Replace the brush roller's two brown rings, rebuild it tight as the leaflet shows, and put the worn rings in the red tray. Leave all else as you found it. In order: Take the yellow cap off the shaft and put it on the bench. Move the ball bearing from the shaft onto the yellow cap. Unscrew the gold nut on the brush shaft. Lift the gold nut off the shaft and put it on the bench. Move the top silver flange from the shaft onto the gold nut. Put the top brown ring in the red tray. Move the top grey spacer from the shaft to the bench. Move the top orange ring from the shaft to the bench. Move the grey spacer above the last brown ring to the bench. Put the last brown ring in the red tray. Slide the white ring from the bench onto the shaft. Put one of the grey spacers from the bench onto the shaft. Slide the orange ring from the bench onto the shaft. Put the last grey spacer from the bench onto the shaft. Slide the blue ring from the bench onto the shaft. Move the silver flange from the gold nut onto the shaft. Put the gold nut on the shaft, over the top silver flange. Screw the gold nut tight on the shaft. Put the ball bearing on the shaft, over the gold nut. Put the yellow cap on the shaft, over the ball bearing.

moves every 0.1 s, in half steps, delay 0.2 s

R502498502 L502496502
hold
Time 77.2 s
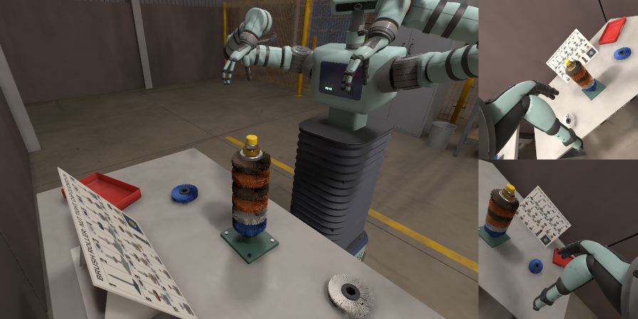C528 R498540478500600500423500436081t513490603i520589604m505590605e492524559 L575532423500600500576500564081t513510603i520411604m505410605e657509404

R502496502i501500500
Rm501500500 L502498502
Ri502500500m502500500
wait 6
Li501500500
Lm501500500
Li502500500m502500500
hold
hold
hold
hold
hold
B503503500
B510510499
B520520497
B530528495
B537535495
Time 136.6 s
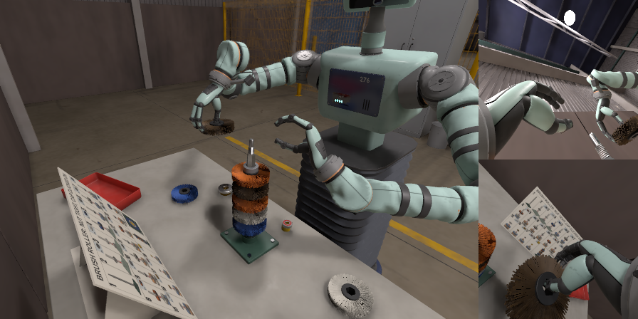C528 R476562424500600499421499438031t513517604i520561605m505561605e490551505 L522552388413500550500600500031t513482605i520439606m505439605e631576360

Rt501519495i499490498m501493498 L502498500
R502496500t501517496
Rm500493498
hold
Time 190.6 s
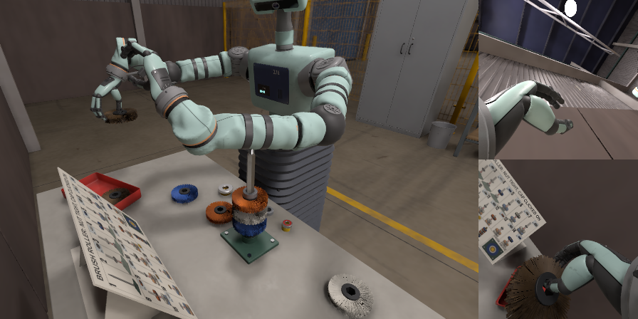C528 R399560443500600500433500426031t513517604i521561605m505561604e427542530 L444517387414500552500600500031t513483604i520439605m506439605e547547389

hold
hold
hold
hold
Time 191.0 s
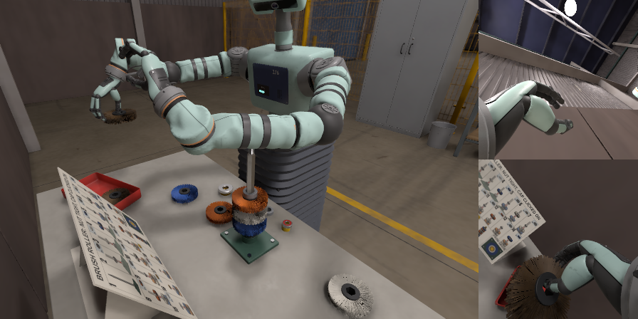C528 R398560444500600500433500426031t513517604i521561605m505561604e427542530 L443517388414500552500600500031t513483604i520439605m506439605e547547389

R502502502 L501502504
R500514502e497516495 L500512502e492520500
R500528502e493532494 L500528502e491540496
R500540500500500498500e489546493 L498542500500500498500e494554492
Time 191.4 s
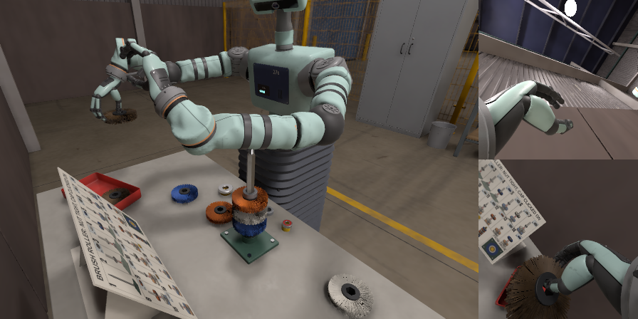C528 R398560443500600500433500426031t513517604i521561605m505561604e427542530 L443517388414500552500600500031t513483604i520439605m506439605e547547389

R500546500e487550495 L498548500e496558491
R500550502e484552496 L500550500e496560491
R502542502e484548496 L502542502e496556489
R502536502e485544495 L503536505e497554487
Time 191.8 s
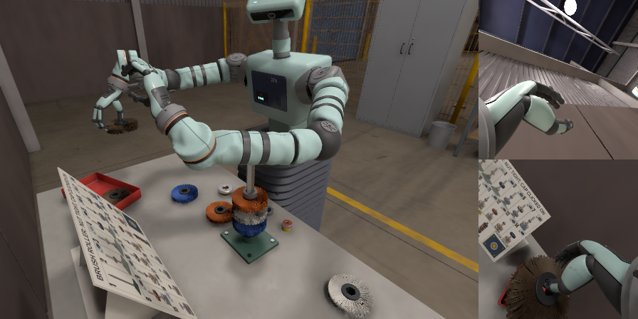C528 R398570443501600500433501426031t513517604i521561605m505561604e424552530 L442527387414501551501600501031t513483604i520439605m506439605e546558388

R502536502e485544495 L503536503e497554487
R502536502e483544494 L502536502502500500500e494554488
R502536502502500498500e483544494 L502536502e495554487
R502538502e483546494 L503538503e495556487
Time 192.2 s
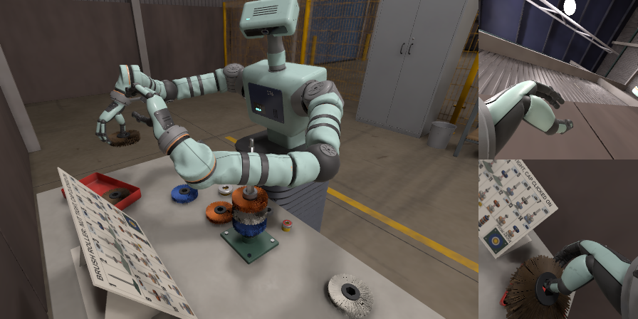C528 R398581443501600500433501426031t513517604i521561605m505561604e421562530 L442537387414501551501600500031t513483604i520439605m506439605e547571385

R502536502500500500500e482544496 L503536503e495554487
R503532503e482540498 L503532503e495550487
R503530503e482538498 L503530505e493550486
R503528503e480536496 L503528505e493550486
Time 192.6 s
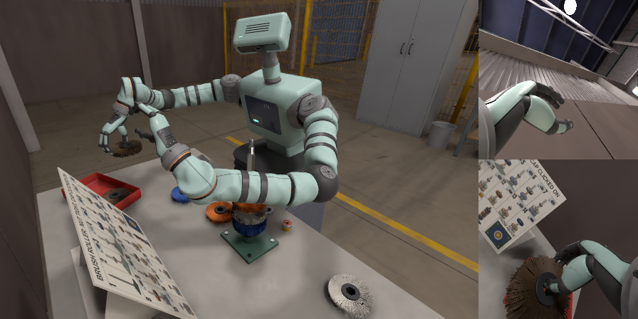C528 R398590443501600501433501426031t513517604i521561605m505561604e417572530 L442546387414500551501600501031t513483604i520439605m506439605e548583382

R501524504500500500500e480532498 L505524505e493550484
R503512503e480524498 L507514506498502502500e493544484
R505498503498500502500e488508499 L507498506e494522490
R503490505e496498501 L505490505500500502500e494506499
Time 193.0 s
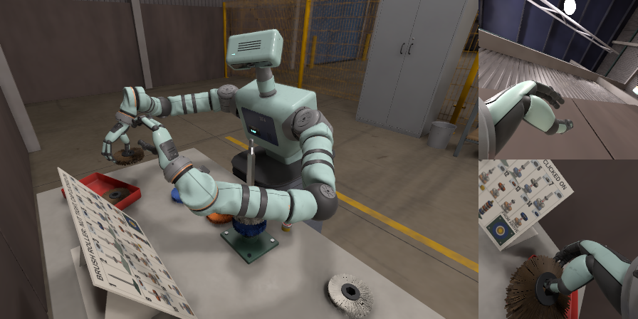C528 R398597443501600501433501426031t513517604i521561605m505561604e412579530 L443553387414500551501600501031t513483604i520439605m506439605e548594378

Le493498503
R503500503
hold
hold
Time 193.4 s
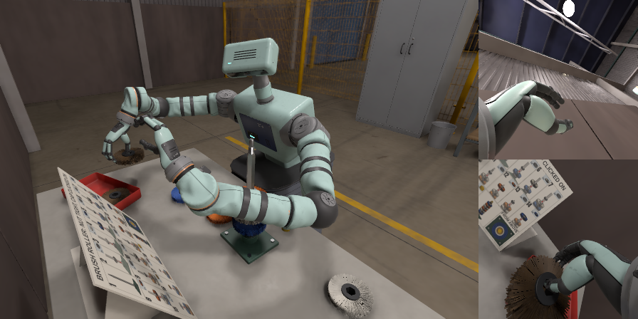C528 R398596444500600500432499426031t513517604i521561605m505561604e410579531 L443553388414500552500600500031t513483604i520439605m506439605e548596377

R482508506t504524493i497487497
R460516515
R433524524500498500500
R413532530500496500500
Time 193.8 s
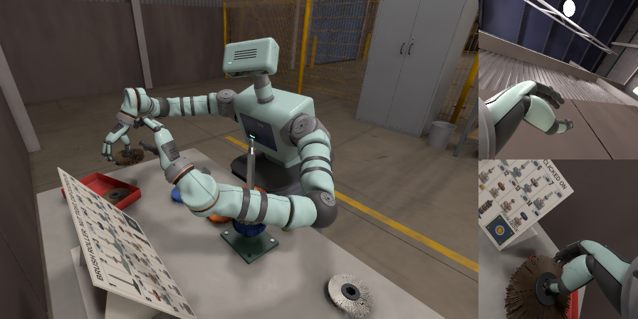C528 R397598444500600500433500426031t513517604i521561605m505561604e410580531 L443553388414500552500600501031t513483604i520439605m506439605e548596377

R405538532500492500500
R403540531500490500500
R403542529500486500500
R406546528500484500500t500524493i499487497m500491497 L503498503
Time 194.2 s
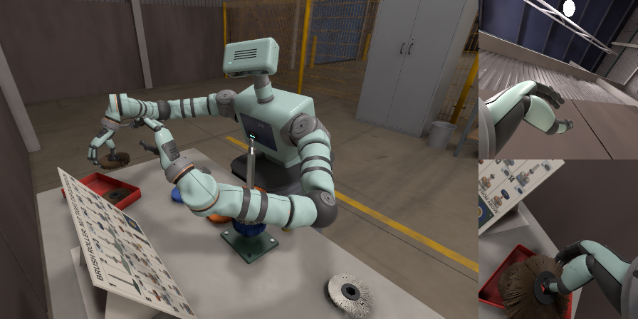C528 R379605449501600500435501424031t515517604i519561605m505560604e410585536 L443553388414500552500600500031t513483604i520439605m506439605e548596377

R414546526500486502500
R425544522499488504500
R451542516499492504500
R480540508500496502500
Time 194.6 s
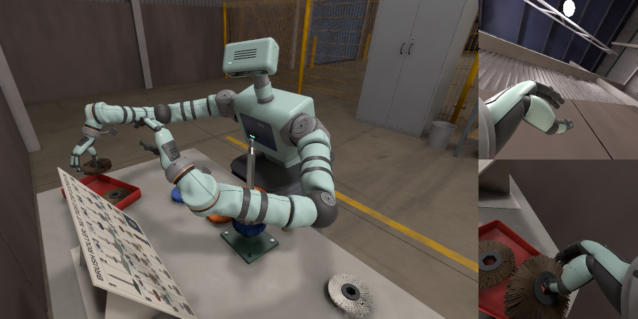C528 R358615455502600501444501417031t514517604i520561605m505560604e411588533 L443553388414500552500600500031t513483604i520439605m506439605e548596377

R495526503
R502510500
hold
hold
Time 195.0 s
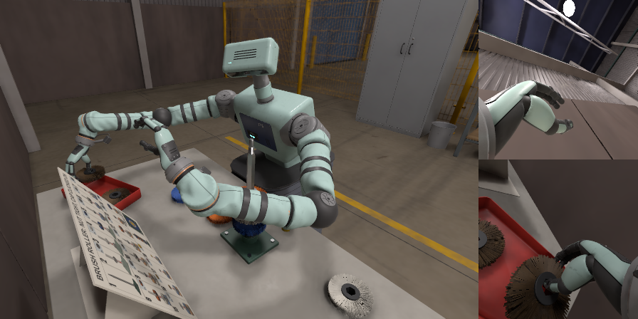C528 R351623457501600500447501415031t513517604i520561605m505560604e412591530 L443553388414500552500600500031t513483604i520439605m506439605e548596377

hold
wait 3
R504494501
hold
hold
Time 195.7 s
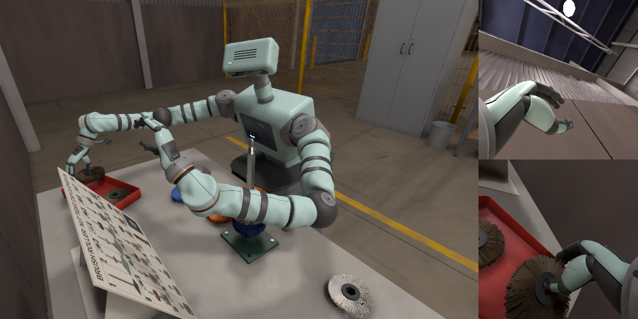C528 R351624457500600500447500415031t513517604i520561605m505560604e412591530 L443553388414500552500600500031t513483604i520439605m506439605e548596377

R506512493
R507530485t500524493
R505542489
R503546497
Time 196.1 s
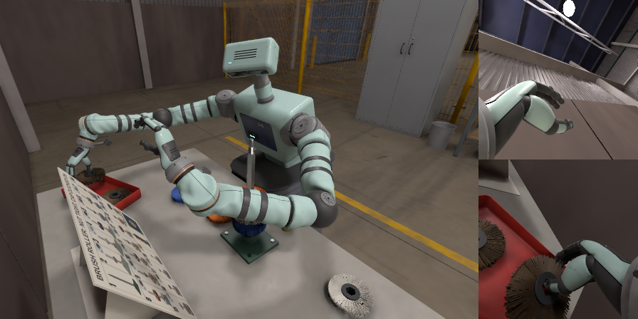C528 R351626455500600500447500415031t513517604i520561605m505560604e412592529 L443553388414500552500600500031t513483604i520439605m506439605e548596377

R503542503
R503532503t501518496i499490498m500492498
R503516503500500502500t501506499i500497499m500497499
Rt500499500i500501500m500501500
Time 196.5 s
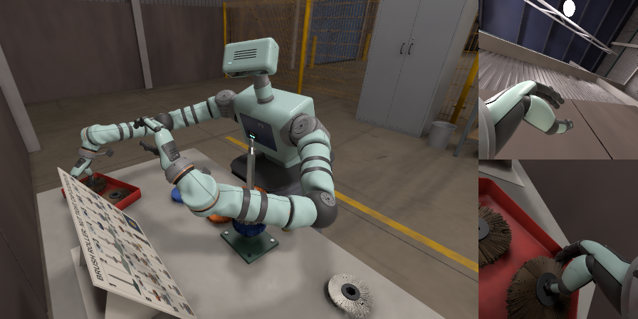C528 R352636454500600500447501415031t512517604i520561605m505561604e413596527 L443553388414500552500600500031t513483604i520439605m506439605e548596377

Rt500499500
Rt500499500i500502500m500502500
Rt500498500i500502500m500502500
Rt500496500i500504500m500504500
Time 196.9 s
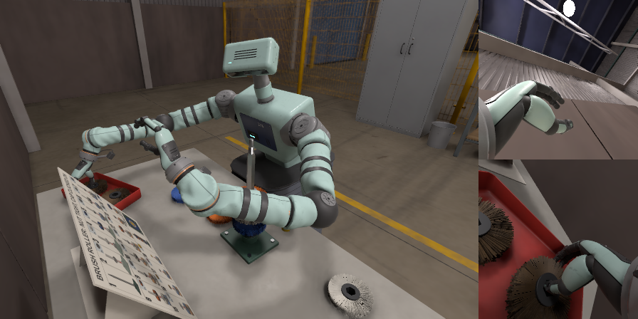C528 R352638454500600500447500415035t512515604i520563605m505562605e414597528 L443553388414500552500600500031t513483604i520439605m506439605e548596377

Rm500503500
Rt501498500m500501500
hold
Rm500500501
Rt501501500
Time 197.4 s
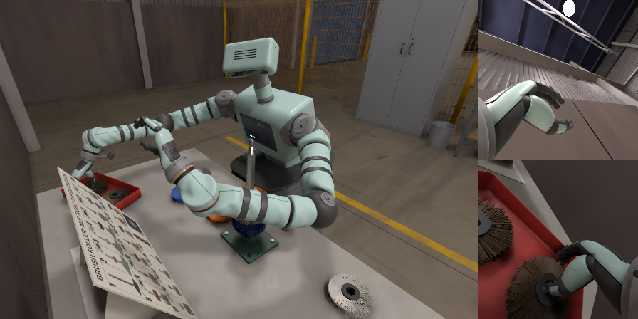C528 R352638454500600500447500415043t512511604i520567605m505566605e414597528 L443553388414500552500600500031t513483604i520439605m506439605e548597377

Rm500501500
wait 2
R503468503 L535504498
R504440501 L574512492
R513436499 L605516487498500502500
R526450494 L622520485
R555466486500498500500 L627526492
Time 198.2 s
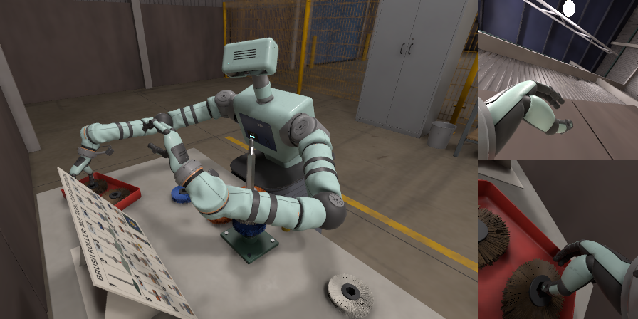C528 R351632454500600500447500415042t513512604i520567605m505567605e413595528 L451555387414500551501600500031t513483604i520439605m506439605e556597376

R583478476500494498500 L622528503
R603482470500492498500 L605524509
R613482470500490500500e499504514 L581516512
R617480471500488498500 L545508510
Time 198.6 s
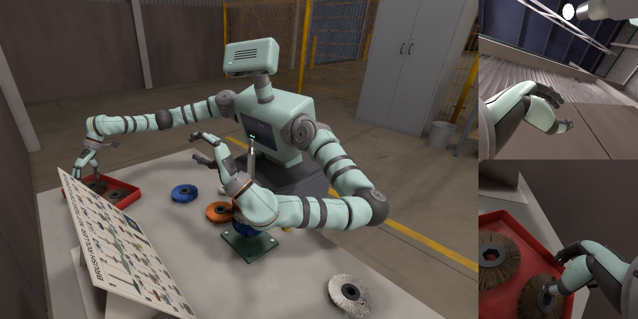C528 R363624451499600500449500414042t513512604i520567605m505567605e412595532 L477561384414501550501600499031t513483604i520439605m506439605e583596380

R613480472500488498500 L515500505
R596484475500492498500 L502498502502502500500
R574488482
R541492491498496498500
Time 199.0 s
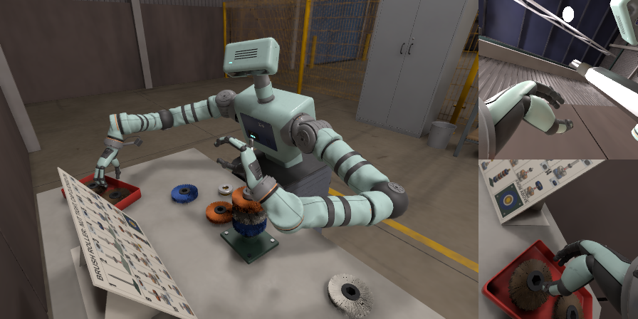C528 R387620444499600501456500410042t513512604i520567605m505567605e412595535 L488564386414500551500600500031t513483604i520439605m506439605e593595384

R515494499498498498500
hold
hold
L502496502
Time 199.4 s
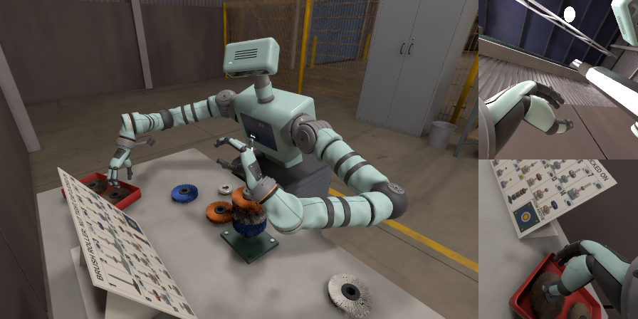C528 R397619441499600500458500409042t513512604i520567605m505567605e412595533 L488564386414500551500600501031t513483604i520439605m506439605e593595384

hold
R500496502 L503494503
L504494501
R500498502
hold
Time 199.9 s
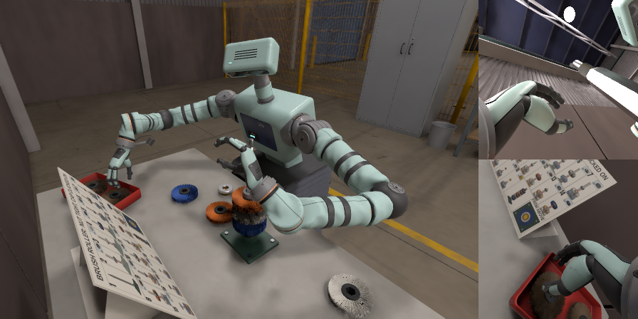C528 R397619441500600500458500409042t513512604i520567605m505567605e412594533 L488563386414500551500600500031t513483604i520439605m506439605e593595384

hold
hold
R501490504 L503492505
R501478504e505482497 L505482505498500502500e496490501
R501466504500500502500e511464498 L505468505e495478503
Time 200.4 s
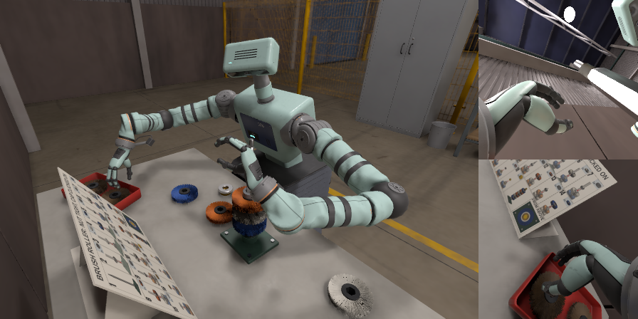C528 R397619441500600500458500409042t513512604i520567605m505567605e412595533 L488563385414500551500600500031t513483604i520439605m506439605e593595384

R503454505e516450500 L505456507e495466505
R505448503e519446498 L505448507e493460505
R502442502e520442494 L503442503500500500500e493454505
R500448502e519446496 L502448502e493454505
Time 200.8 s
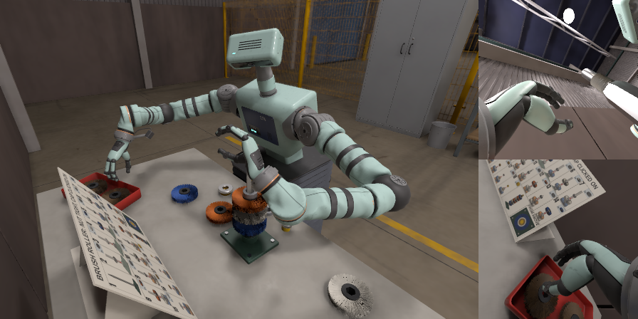C528 R397610441499600500458500409042t513512604i520567605m505567605e414587534 L489556386414500552499600499031t513483604i520439605m506439605e593590385

R500454502e519452496 L500454502e493458505
R502462502e519458496 L500460502e492462506
R502462502e519456496 L502460502e492462506
R502458502e519454496 L502458502e492460506
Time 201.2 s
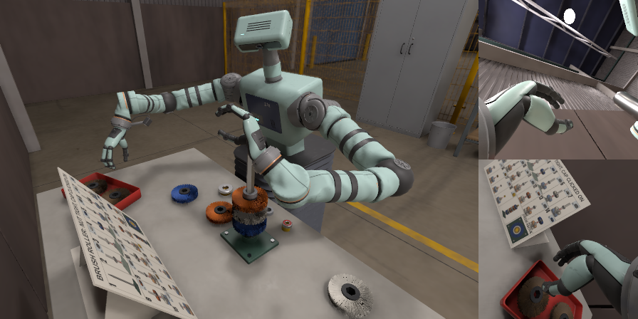C528 R397599441499600500458500409042t513512604i520567605m505567605e418574533 L489545386414499552499600500031t513483604i520439605m506439605e592580386

R502456502e520454494 L502458502e492458506
R500458502e520456494 L499458504e492460506
R500460502e518458494 L499458504e492460506
R500462502e518460494 L500460502e493462505
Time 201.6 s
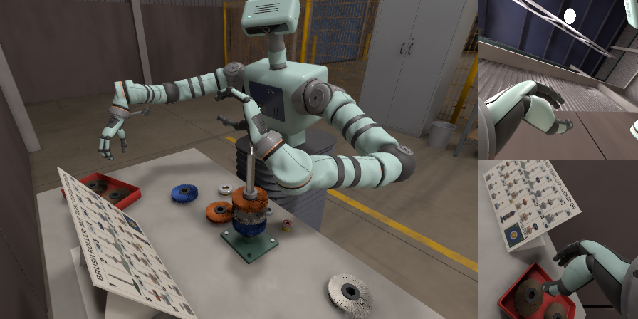C528 R397591441499600500458500409042t513512604i520567605m505567605e422564533 L489536386414499552499600500031t513483604i520439605m506439605e592571388

R502464502e518460494 L500462502e492464506
R502460502e518458494 L500460502e492462506
R500460502e518458492 L500460502e492460506
R499462504e519462490 L500462502e490462506
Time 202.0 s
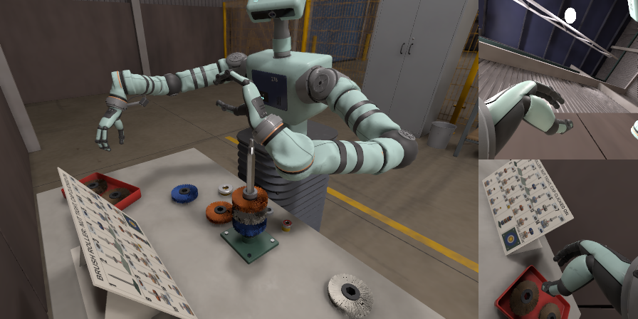C528 R397583441499600500458500409042t513512604i520567605m505567605e425554532 L489528386414499552499600500031t513483604i520439605m506439605e591562389

R500468502e519464490 L500466502500500498500e492464506
R502480502500500500500e519472490 L498476502e492472506
Le493486505
R500498502 L500498502
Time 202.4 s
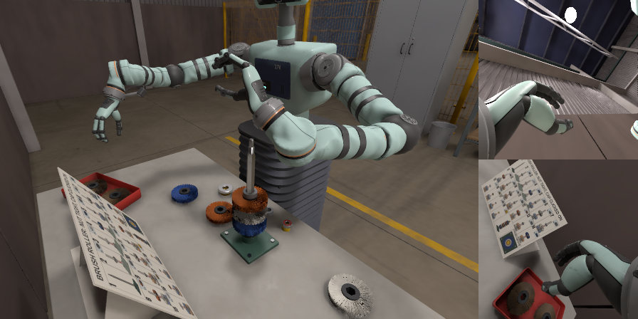C528 R397576441499600500458500409042t513512604i520567605m505567605e429546531 L489521386415500552500600500031t513483604i520439605m506439605e590554390

hold
R500494502500500500500 L500494502
hold
hold
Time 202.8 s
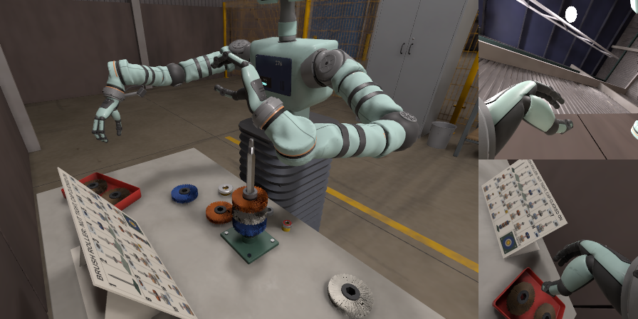C528 R397576441500600501458500409042t513512604i520567605m505567605e431544530 L488521385414500552500600500031t513483604i520439605m506439605e589552391

B500503500
B499510500
B498519500
B496528499
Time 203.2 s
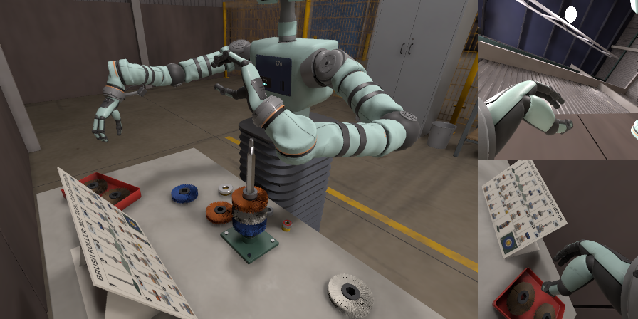C528 R397576441500600500458500409042t513512604i520567605m505567605e431544530 L489520385414500552500600500031t513483604i520439605m506439605e590552391

B495537499
B495545500
B494552500
B493557499
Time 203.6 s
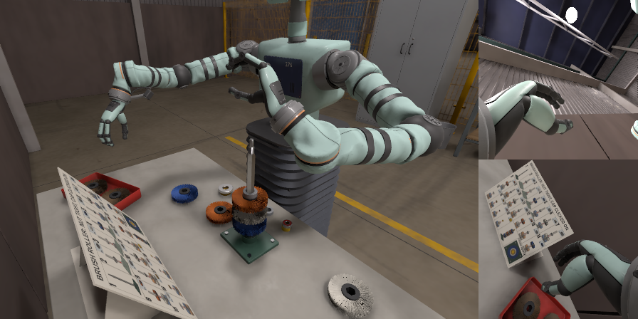C528 R407576431500600500458500409042t513512604i520567605m505567605e439544522 L498520376415500552500600500031t513483604i520439605m506439605e598552382

B493562499
B493565499
B492567499
B492569499
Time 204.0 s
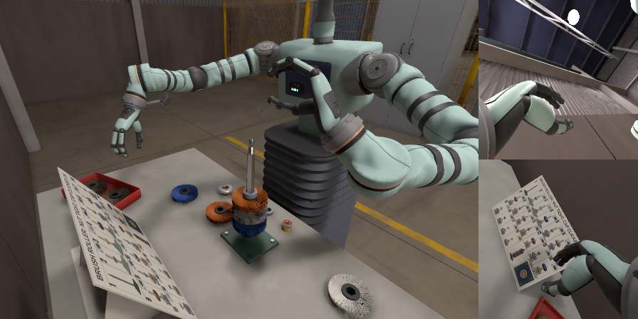C528 R422576415500600500457500410042t513512604i520567605m505567605e457544505 L514520360415500552500600500031t513483604i520439605m506439605e615552365

B492568499
B492566499
B492563499
B493559499
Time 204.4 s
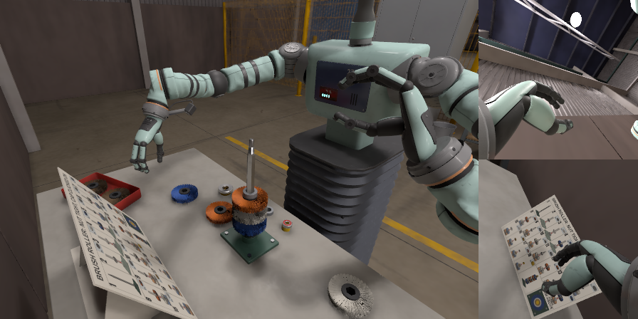C528 R446576391499600501457500410042t513512604i520567605m505567605e478544484 L538521335415500552500600500031t513483604i520439605m506439605e636552343

B494553499
B495546500
B495539500
B496531499
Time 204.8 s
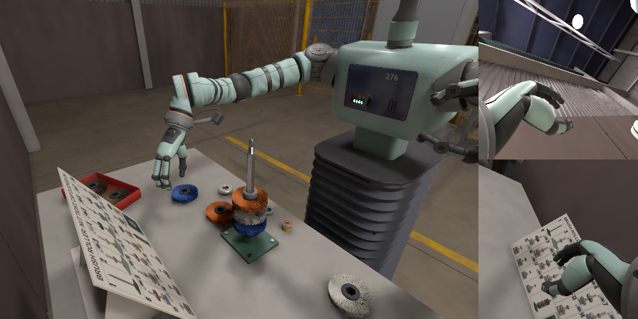C528 R464575374499600501457500410042t513512604i520567605m505567605e496544465 L555521317415500553500600500031t513483604i520439605m506439605e654552324

B497523499
B499513500
hold
hold
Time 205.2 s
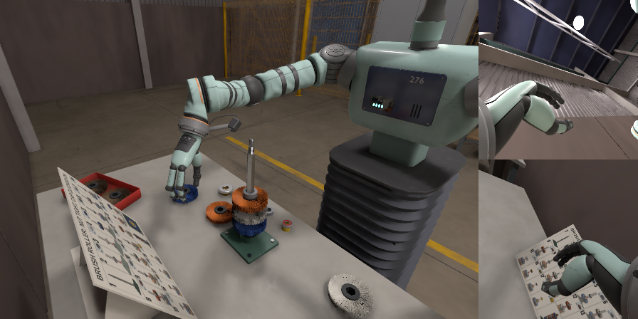C528 R472575365499600501457500410042t513512604i520567605m505567605e506544455 L563521308415500553500600500031t513483604i520439605m506439605e663552314

hold
hold
hold
hold
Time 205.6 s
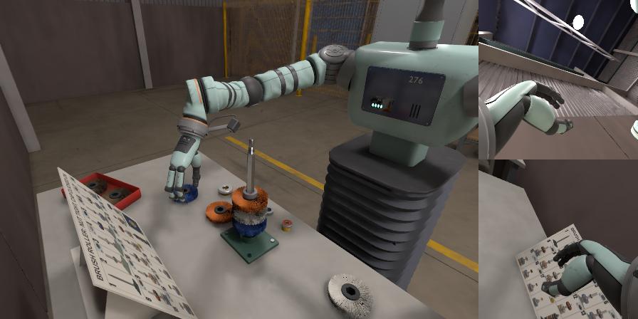C528 R471576365500600500457500410042t513512604i520567605m505567605e507544454 L562520309415500553500600500031t513483604i520439605m506439605e664552313

hold
hold
R530508496t500499500i500501500m500501500
R567518486500498500500t500498500i500502500m500502500
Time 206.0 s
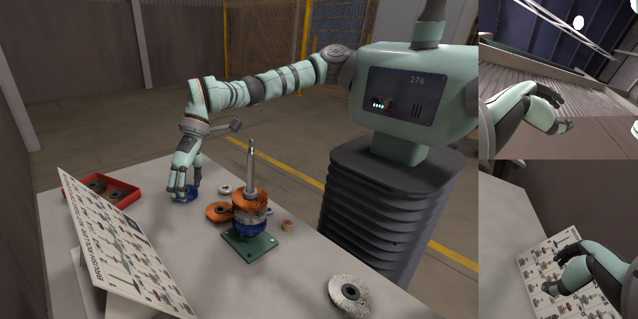C528 R472575365499600501457500410042t513512604i520567605m505567605e507544454 L563520308415500553500600500031t513483604i520439605m506439605e664552313

R596518476500494502500
R615512471500492502500
R623512472500490502500
R623516474498490502500
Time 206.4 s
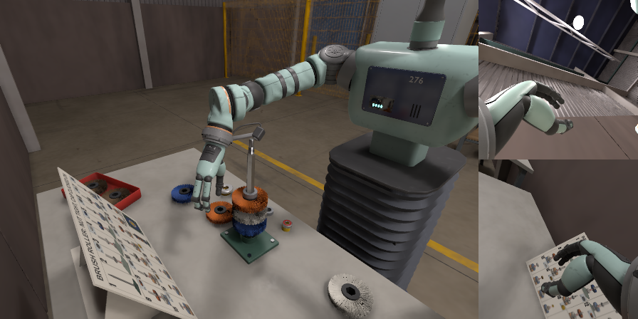C528 R488579360498600500459500409045t513511604i520568605m505568605e507547454 L563520309415500553500600500031t513483604i520439605m506439605e664552313

R620526476498490500500
R618536477500488498500
R615548479500488498500
R611554480500492498500
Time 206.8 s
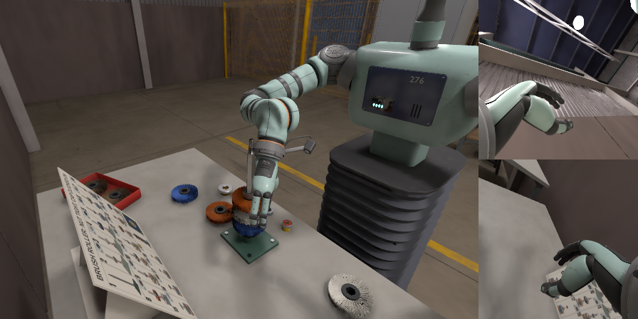C528 R514585354497600500466499406046t513510604i520569605m505569605e511553450 L563520308415500553500600500031t513483604i520439605m506439605e664552313

R605562481500494498500
R601570480500494498500
R597574479498494498500
R593578478498496498500
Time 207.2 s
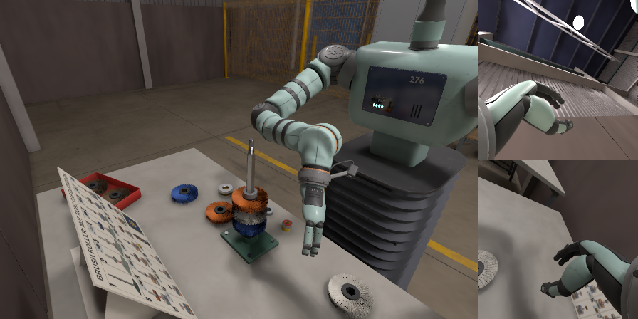C528 R538598349498600500472500404046t513510604i520569605m505569605e519561442 L563520308415500553500600500031t513483604i520439605m506439605e664552313

R583584480498498498500
R570588481498498498500
R543580489
R517564498
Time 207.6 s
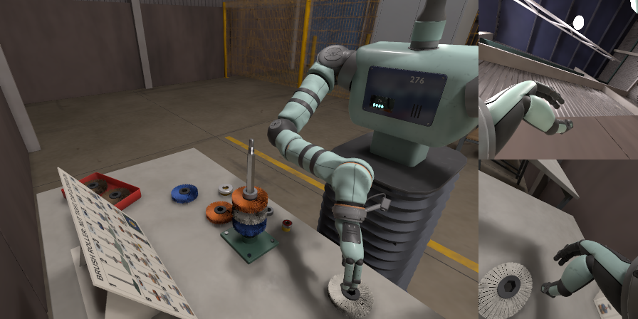C528 R558617343500600500474500403046t513510604i520569605m505569605e532571435 L563520308415500553500600500031t513483604i520439605m506439605e664552313

R503536503
R499510504
hold
hold
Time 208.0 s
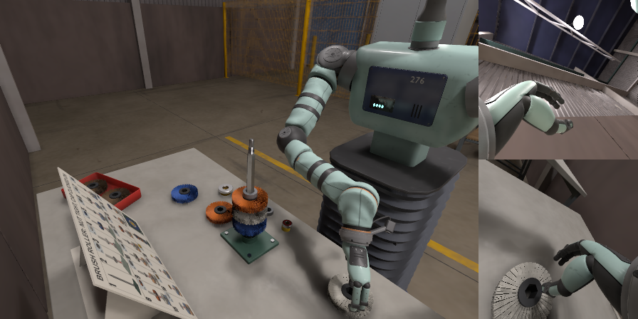C528 R562629342500600500475500403046t513510604i520569605m505569605e539576434 L563520308415500553500600500031t513483604i520439605m506439605e664552313

hold
R508518502500496500500
R514538501500492500500e512502492
R510542502
R502536502500498500500
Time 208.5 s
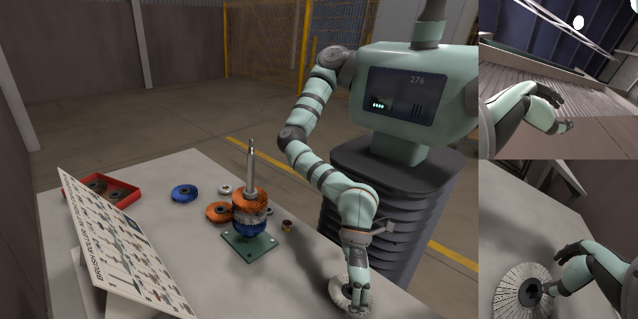C528 R562630342501600500476500403046t513510604i520569605m505569605e540577434 L563520308415500553500600500031t513483604i520439605m506439605e664552313

R499520504
R501504504
hold
Rt500503500i500497500m500498500
